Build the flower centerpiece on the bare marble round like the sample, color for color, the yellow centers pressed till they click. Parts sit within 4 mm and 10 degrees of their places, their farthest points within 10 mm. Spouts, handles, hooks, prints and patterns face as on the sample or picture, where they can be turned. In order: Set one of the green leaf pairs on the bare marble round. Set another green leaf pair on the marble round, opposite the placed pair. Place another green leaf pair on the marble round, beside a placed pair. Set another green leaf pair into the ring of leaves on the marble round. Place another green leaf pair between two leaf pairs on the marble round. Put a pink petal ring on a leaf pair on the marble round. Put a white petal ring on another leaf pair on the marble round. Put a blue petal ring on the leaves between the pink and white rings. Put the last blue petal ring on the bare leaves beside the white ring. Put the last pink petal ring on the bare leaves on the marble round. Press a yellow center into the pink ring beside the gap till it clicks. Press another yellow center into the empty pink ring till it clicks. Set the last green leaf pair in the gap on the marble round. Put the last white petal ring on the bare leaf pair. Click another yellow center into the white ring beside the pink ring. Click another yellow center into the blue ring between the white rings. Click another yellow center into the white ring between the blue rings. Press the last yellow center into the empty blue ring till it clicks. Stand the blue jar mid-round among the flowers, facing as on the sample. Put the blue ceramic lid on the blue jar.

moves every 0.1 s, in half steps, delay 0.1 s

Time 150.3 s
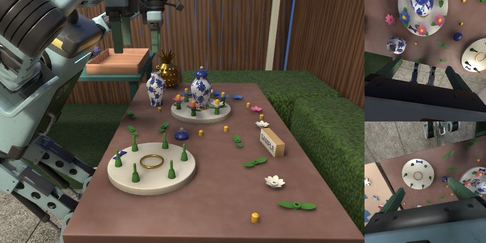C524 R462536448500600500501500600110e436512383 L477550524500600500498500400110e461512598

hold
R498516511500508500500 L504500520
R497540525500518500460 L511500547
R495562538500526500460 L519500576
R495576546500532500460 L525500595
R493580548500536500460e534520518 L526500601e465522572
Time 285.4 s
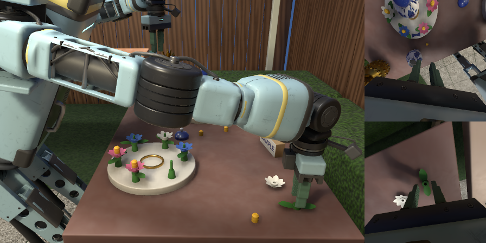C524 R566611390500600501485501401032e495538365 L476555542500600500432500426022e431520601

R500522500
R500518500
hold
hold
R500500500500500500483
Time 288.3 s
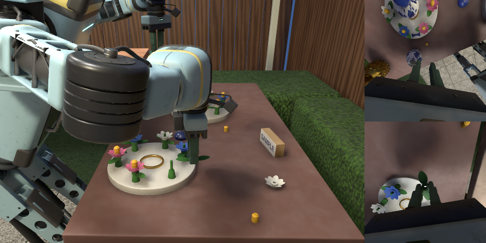C524 R504595410501600500511500401018e477531337 L476555542500600499433500426022e431520601

R454510517
R478510507
R494504504
hold
R500500500
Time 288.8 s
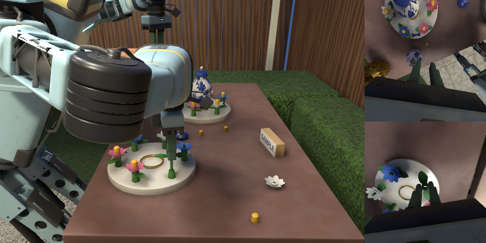C524 R493595413500600500515500401018e478531338 L476555541500600500433500426022e431520601

hold
R500504500
R500510500
R500512500
R500512500
R500512500500498500500
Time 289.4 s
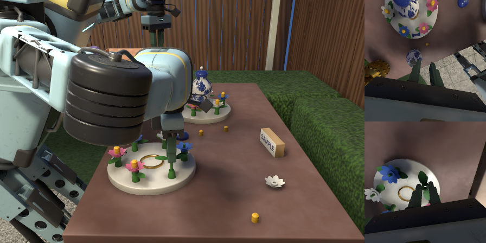C524 R493597413500600500515500401018e478532338 L476555542500600500433500426022e431520601

R500512500
R500512500
R500512500
R500512500
R500512500
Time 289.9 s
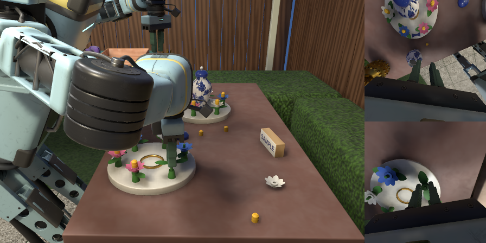C524 R493601413500600500515500401018e478534338 L476555542500600500433500426022e431520601

R500512500
R500512500
R500510500
R500510500
R500510500
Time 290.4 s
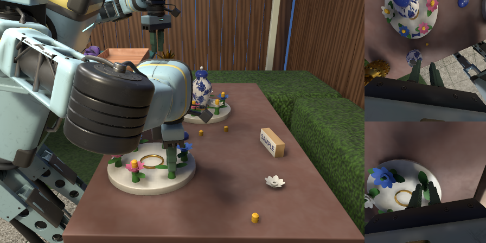C524 R493603413500600501515501401018e478535339 L476555542500600500433500426022e431520601

R500508500
hold
hold
R500500500
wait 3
R500500500500500500510
R500500500500500500509
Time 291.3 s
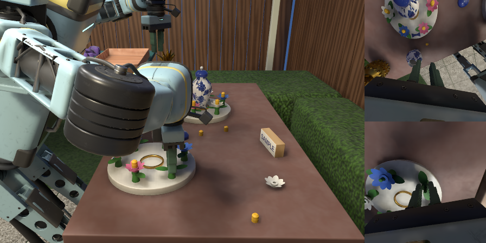C524 R493604413500600501515500401021e478535339 L476555542500600500433500426022e431520601

hold
hold
R500490500
R500466500
R510452500
R532460501500498500500
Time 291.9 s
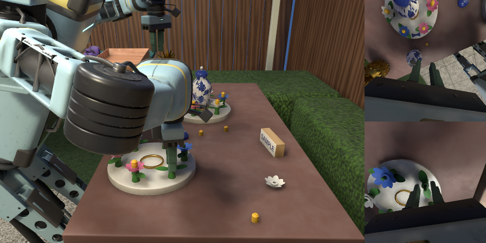C524 R493601413500600500515500401027e478534338 L476555542500600500433500426022e431520601

R558480499500496500536
R584500498500494500500
R598514497500492500500e523498525
R602520495500490500500e525500529
R604518495500490500500e527504533
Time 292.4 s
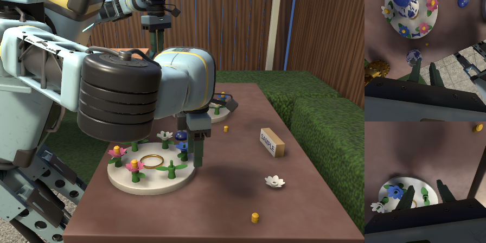C524 R510597413500600501520501402063e482532342 L476555542500600500433500426022e431520601

R604518495500492498500e529506539
R602518495500492498500
R604518495500490498500
R602520497500490500500
R600520497500492498500
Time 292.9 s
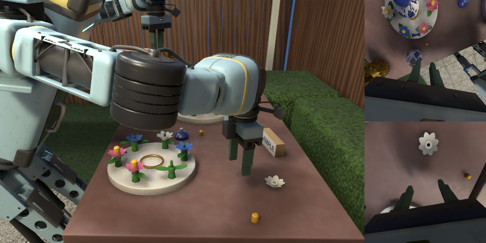C524 R538602412500600501528501404063e490534353 L476555541500600500433500426022e431520601

R588522496500492498500
R566524498
R540522499
R518514498498498498500
hold
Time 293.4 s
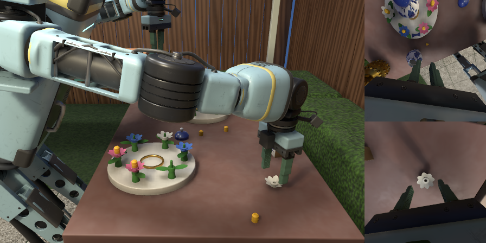C524 R558608412499600502533502406063e496538368 L476555542500600500433500426022e431520601

hold
R500512500
R500526500
R498528500
R500522500
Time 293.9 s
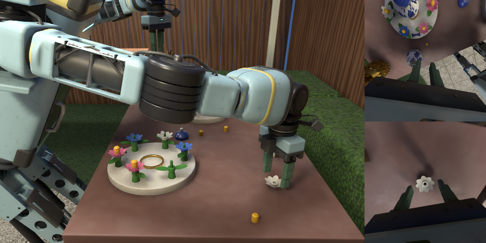C524 R559611411500600501534501406063e496539369 L476555542500600500433500426022e431520601

R500512500
hold
hold
R500500500502500500484
hold
